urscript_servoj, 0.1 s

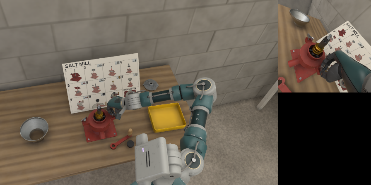R joints 103 59 -122 114 54 -42 57, 539 -178 892, 0 0 -100, 96 28 0, 10, tips 15 34 124, 23 58 125, 6 60 125, -10 40 63, -21 39 57. Torso joints 676. Base. Camera -87 302 2153, 42 -43 -80, -61 -78 10
servoj([1.7962, 1.0223, -2.1340, 1.9868, 0.9453, -0.7326, 1.0020])
rq_move(228)
set_thumb([0.015, 0.034, 0.124])
set_index([0.023, 0.058, 0.125])
set_middle([0.006, 0.060, 0.125])
set_ring([-0.010, 0.040, 0.063])
set_little([-0.021, 0.039, 0.057])
set_torso([0.676])
set_base([0.000, 0.000, 0.0000])

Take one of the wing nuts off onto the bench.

rq_move(255)
set_thumb([0.015, 0.041, 0.122])
set_index([0.022, 0.054, 0.124])
set_middle([0.006, 0.055, 0.124])
set_ring([-0.010, 0.041, 0.061])
set_little([-0.020, 0.039, 0.055])
set_base([0.000, 0.000, 0.0002])
